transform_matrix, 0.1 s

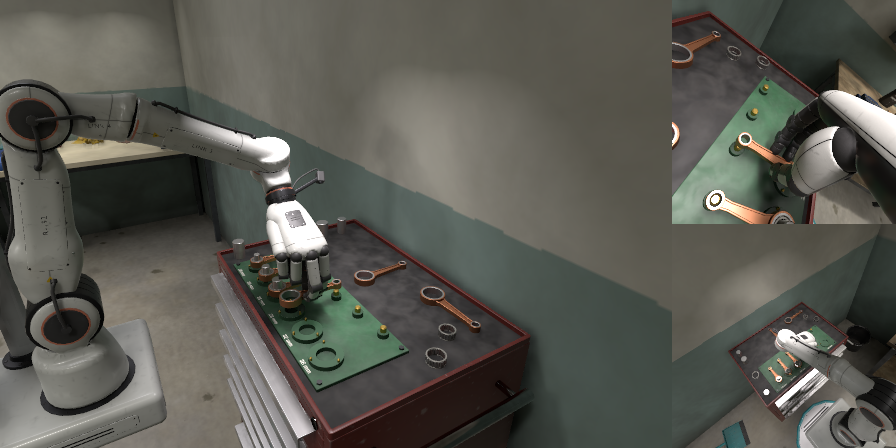R 515 -106 60, 1 2 -100, -1 -100 -2, 11, tips 21 49 176, 35 80 178, 9 81 178, -15 61 80, -31 59 72. Base. Camera 197 -810 562, 44 80 -41, 87 -48 -1
matrix: 1.000 -0.014 0.013 0.515 -0.014 -1.000 0.018 -0.106 0.013 -0.018 -1.000 0.060; gripper: 0.011; thumb: 0.021 0.049 0.176; index: 0.035 0.080 0.178; middle: 0.009 0.081 0.178; ring: -0.015 0.061 0.080; little: -0.031 0.059 0.072
base: 0.000 0.000 0.000

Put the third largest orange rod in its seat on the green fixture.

matrix: 1.000 -0.010 0.013 0.515 -0.010 -1.000 0.018 -0.106 0.013 -0.018 -1.000 0.060; gripper: 0.000; thumb: 0.026 0.086 0.161; index: 0.030 0.061 0.170; middle: 0.007 0.063 0.169; ring: -0.014 0.060 0.079
